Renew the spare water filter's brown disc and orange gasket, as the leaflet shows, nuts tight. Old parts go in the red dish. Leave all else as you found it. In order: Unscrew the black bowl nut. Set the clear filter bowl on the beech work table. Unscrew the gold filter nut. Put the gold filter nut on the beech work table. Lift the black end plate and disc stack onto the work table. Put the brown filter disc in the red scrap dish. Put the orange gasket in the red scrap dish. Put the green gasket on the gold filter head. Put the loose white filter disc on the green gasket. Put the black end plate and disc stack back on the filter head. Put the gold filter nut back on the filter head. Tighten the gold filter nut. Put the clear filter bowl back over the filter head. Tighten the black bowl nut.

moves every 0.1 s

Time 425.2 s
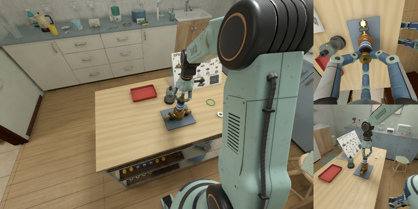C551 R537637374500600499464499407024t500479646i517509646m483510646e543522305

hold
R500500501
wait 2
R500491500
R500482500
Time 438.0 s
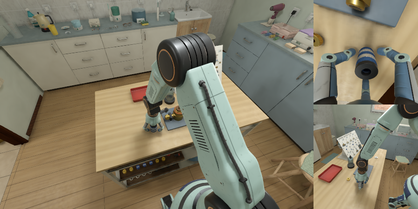C551 R496678352500600500502500400059t500464647i534520647m469518646e516540316

R501459500i497499499
R501455500
R501455500499501499500i498499500
R507457504499503499500
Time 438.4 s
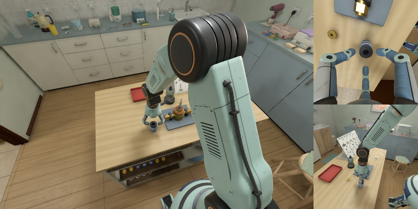C551 R497659352500600500501500400057t500464647i532519646m469518646e522528306

R516462509500504500500
R526465515500507500500
R534467519499510500500
R538471522499511500500
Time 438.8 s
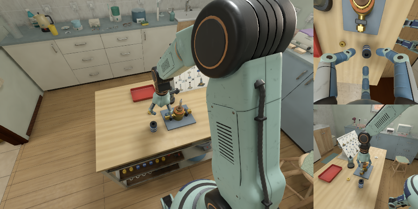C551 R509644359499600500489500401057t500464647i531519647m469518646e530521300

R540474523500511499500
R541478523500511499500
R542481524500511499500
R540486522500510499500
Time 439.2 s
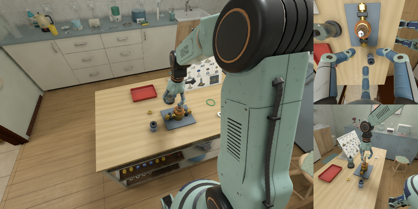C551 R527634369500600500472500404057t500464647i531519647m469518646e538520300

R535491519500509499500
R525498514500506499500
R515503509500503499500
R507503504500502500500
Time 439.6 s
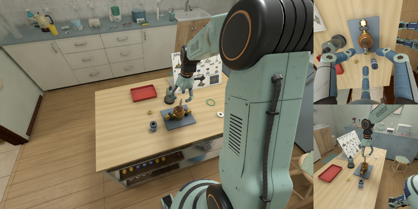C551 R537634374500600499465499406057t500464647i531519647m469518646e543521303

hold
R500500500
hold
hold
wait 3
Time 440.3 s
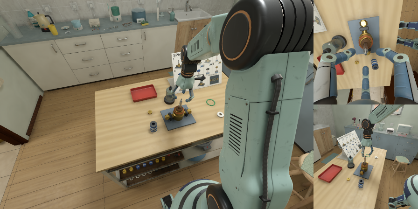C551 R537634374500600499464499407057t500464647i531519647m469518646e543521303

R500510500
R500521500
R500533500
R500540500
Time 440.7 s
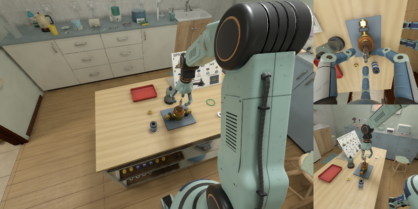C551 R537644374500600499464499407057t500464647i531519647m469518646e542524307

R500543500
R500539500
R500528500
R500517500
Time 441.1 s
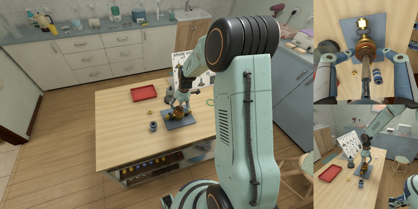C551 R537659374500600499464499407057t500464647i531519647m469518646e542532316

R500508500
R500503500
hold
hold
Rt500506500i495497500m505498500
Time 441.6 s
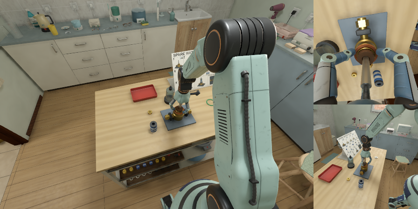C551 R537660374500600499464499407056t500464647i531519647m469518646e542533317

Rt500512500i490494500m510495500
Rt500512500i489494500m510495500
Rt500505500i496497500m504498500
Rt500503499i495497498m504497499
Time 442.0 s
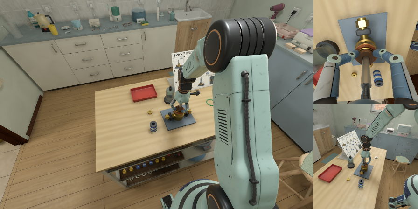C551 R537660374500600499464499407039t500473647i524514647m476514647e542533317

Rt500507497i490494495m509495496
Rt500509496i487493494m512493495
Ri489493495
hold
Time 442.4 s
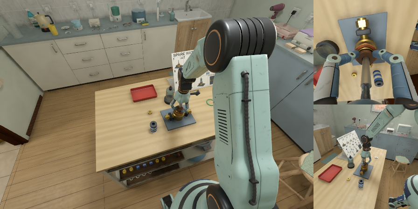C551 R537660374500600499464499407037t500474646i523513646m476513646e542533317

hold
R500490500
R500479500
R500466499
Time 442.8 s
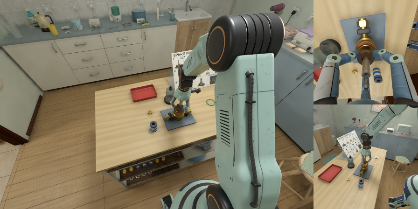C551 R537654374500600499464499407037t500474646i523513646m477513646e542530314

R500456499
R500450500
R500449500
R500456500
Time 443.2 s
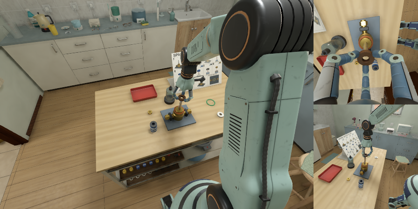C551 R537633374500600500464500407037t500474646i523513646m477513646e543522304

R499467501
R492481506501503500500
R484492512502506500500
R474501520502509500500
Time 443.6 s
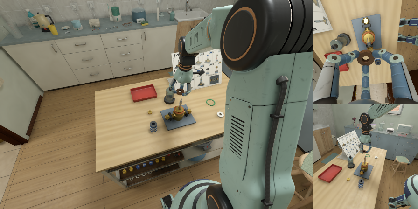C551 R532626378500600502458502409037t500474646i523513646m477513646e542520301

R465507527503512501500
R460512530504514502500
R458514531505515503500
R457515532505516503500
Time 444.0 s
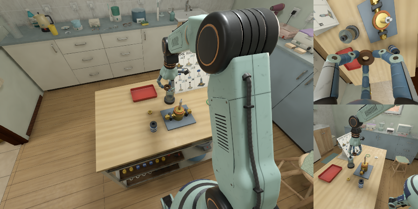C551 R514631391499600507440505420037t500474646i523513646m477513646e535527310

R458517532505516504500
R458519532505517505500
R459520531504517505500
R459522531504518505500
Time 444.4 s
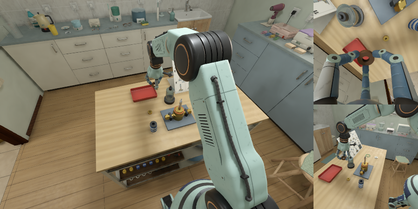C551 R496639405496599513421505438037t500474646i523513646m477513646e526540320

R460524531504518506500i489495496m512494495
R461527530504518506500
R462529529504519507500
R465532528504519507500
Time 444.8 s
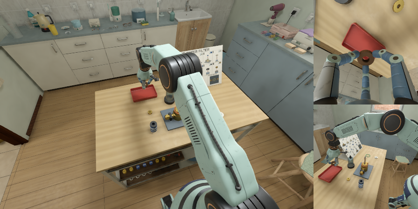C551 R480650418492598519407500463037t500474646i523514646m477513646e518559329

R466536526504519507500
R472538522503518507500
R479538516503516507500
R488532510502513506500
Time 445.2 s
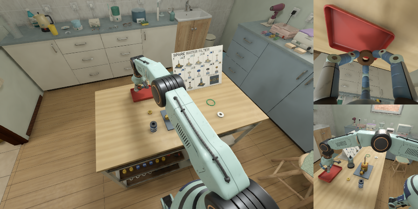C551 R468666426489596525401492487037t500474646i523514646m477513646e511582334

R495522505502509504500
R499511503501505502500
hold
R501501500501500501500
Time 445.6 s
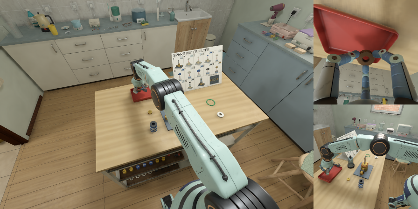C551 R468671427488596526401490494037t500474646i523514646m477513646e510588335

hold
hold
hold
hold
hold
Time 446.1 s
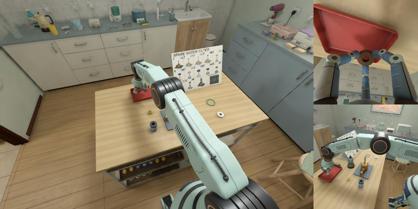C551 R468671427488595527401489493037t500474646i523514646m477513646e511586335

R497505499499500500500
R495511498499499500500
R496518499
R498520500
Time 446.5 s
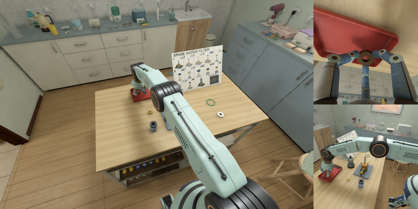C551 R467676427488596526401489493037t500474646i523514646m477513646e510591335

R500518500
R500512500
R500506500
hold
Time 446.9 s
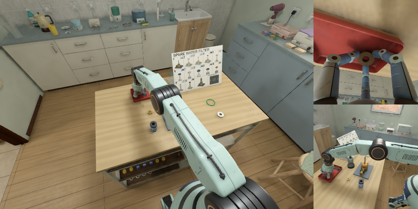C551 R466681427488596526401489493037t500474646i523514646m477513646e510595335

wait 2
Rt500495499i503502499m497502499
Rt500496499
hold
Rt500494500i504502500m496502500
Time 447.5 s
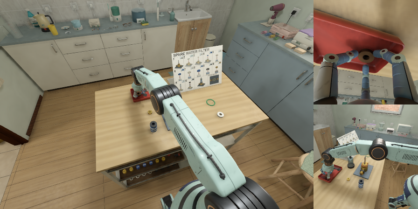C551 R466681427488596526401489493043t500471645i525515645m474515645e510595335

Rt500492501i505503501m495503501
Ri506503501m494504501
Rt500496501i505503501
Rm497502501
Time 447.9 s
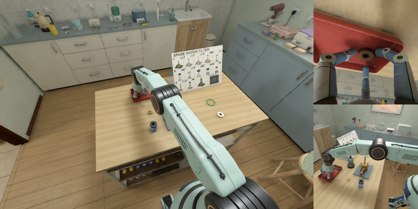C551 R466681427488596526401489493057t500463646i531518646m469518646e510595335

hold
Ri501500500
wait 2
R500491500t500492500i507504500m494503500
R500479500
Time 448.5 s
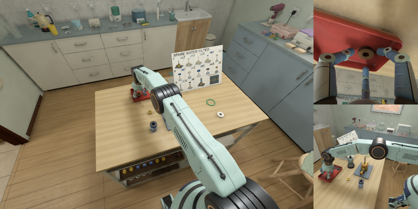C551 R466678427488596526401489493065t500459646i535520647m465520647e510594335

R500466500
R502458498499500499500
R508455494497501499500
R516456488496502498500
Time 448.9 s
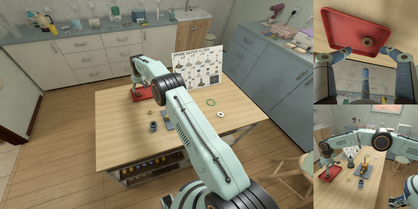C551 R469660425489596524401490494074t500455646i539522646m462522647e511580334

R526461482496502498500
R534464476495503498500
R538470472495504498500
R539475471495504498500
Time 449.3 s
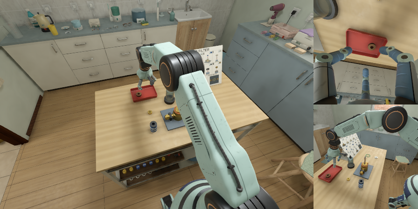C551 R483646414492598519400492499074t500455646i539523646m461522647e518556328

R541478470495505497500
R543480469494505497500
R544483469494505498500
R543486469494506498500
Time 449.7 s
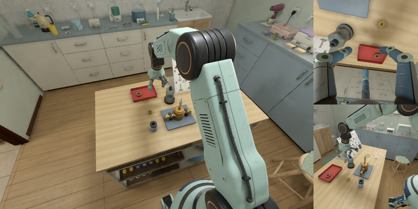C551 R502637400496599513400495507074t500455646i539523646m461522647e527539319

R544487468494506498500
R545489468495506498500
R545491468495507498500
R544493468494508498500
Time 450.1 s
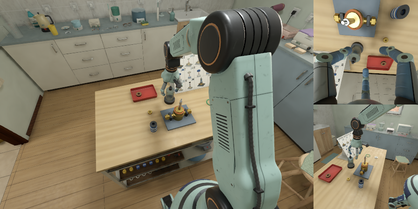C551 R521633386499600506401498517074t500455646i539523646m461522647e536527310

R542495469494508499500
R538498473495507499500
R529503480496505499500
R518505488497504499500
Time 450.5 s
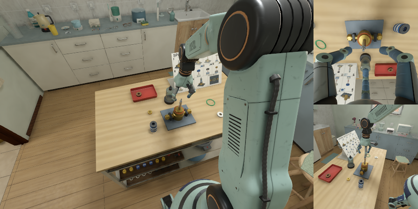C551 R535633376500600500403500526074t500455646i539523646m461522647e542521304

R508504495
hold
hold
R500500500
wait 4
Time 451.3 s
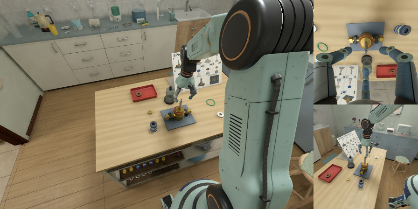C551 R537633375500600499404501527074t500455646i539523646m461522647e543521303

R500507499
R501516498
R501526499
R500533500
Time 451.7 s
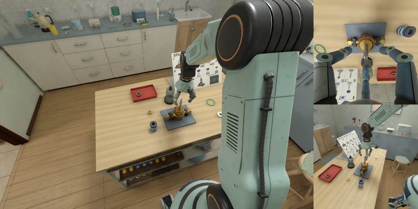C551 R537641374500600499404501527074t500455646i539523646m461522647e542523306

R500537500
R500539500
R500535500
R500529500
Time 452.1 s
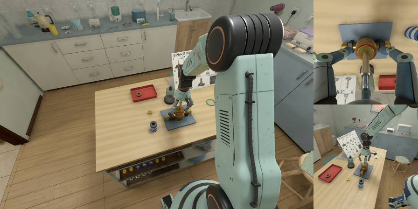C551 R537657374501600499404501527074t500455646i539523646m461522647e542530314

R500520500
R500513499
R500506500
hold
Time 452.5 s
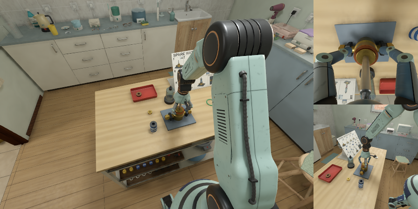C551 R537662374501600499404501527074t500455646i539523646m461522647e541534318

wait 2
Rt500511500i490494500m510494500
Rt500512500
Rt500512500i490494500m511494500
Rt500501500i498499499m502499499
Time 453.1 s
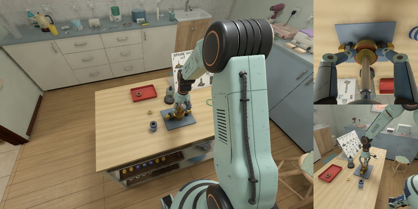C551 R537662374501600500404501527052t500467646i531517647m470517647e541534318

Rt500504499i494497498m507496498
Rt500507498i490494497m511494497
Ri489494497m511494497
Rt500506498i488494497m512494496
Rt500507498i487493496m513493496
Rt500508498
hold
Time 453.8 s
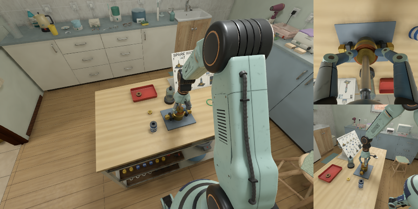C551 R537662374500600500404500527049t500469646i530516646m471516646e541533318

hold
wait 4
R500492499
R500481499
R500468500
